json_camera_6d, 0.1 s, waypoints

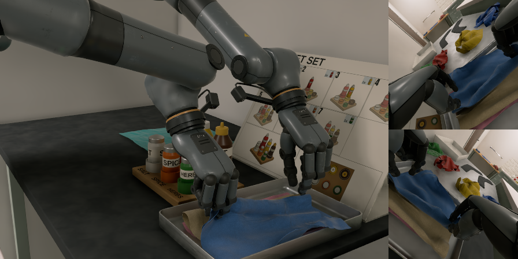R 30 133 739, -5 94 35, 61 30 -74, 0, tips 16 42 122, 24 54 123, 6 45 63, -14 43 56. L 192 96 814, 0 95 30, -48 -26 84, 7, tips 17 -30 123, 25 -63 125, 6 -44 75, -13 -40 67. Base. Camera 390, 1 -96 -28
{"right": {"position": [0.030, 0.133, 0.739], "rotation": [0.793, -0.175, 0.583, 0.607, 0.301, -0.735], "gripper": 0.000, "thumb": [0.016, 0.042, 0.122], "index": [0.024, 0.054, 0.123], "middle": [0.006, 0.045, 0.063], "ring": [-0.014, 0.043, 0.056]}, "left": {"position": [0.192, 0.096, 0.814], "rotation": [-0.877, 0.143, -0.460, -0.481, -0.261, 0.837], "gripper": 0.007, "thumb": [0.017, -0.030, 0.123], "index": [0.025, -0.063, 0.125], "middle": [0.006, -0.044, 0.075], "ring": [-0.013, -0.040, 0.067]}, "base": [0.000, 0.000, 0.000]}

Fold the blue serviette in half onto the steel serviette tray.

{"right": {"position": [0.031, 0.133, 0.739], "rotation": [0.793, -0.175, 0.583, 0.607, 0.302, -0.735], "gripper": 0.000, "thumb": [0.019, 0.056, 0.116], "index": [0.023, 0.040, 0.117], "middle": [0.006, 0.045, 0.063], "ring": [-0.013, 0.043, 0.056]}, "left": {"position": [0.197, 0.092, 0.797], "rotation": [-0.877, 0.141, -0.460, -0.481, -0.284, 0.830], "gripper": 0.007, "thumb": [0.017, -0.030, 0.124], "index": [0.025, -0.063, 0.125], "middle": [0.006, -0.044, 0.075], "ring": [-0.013, -0.040, 0.067]}, "base": [0.000, 0.000, -0.001]}
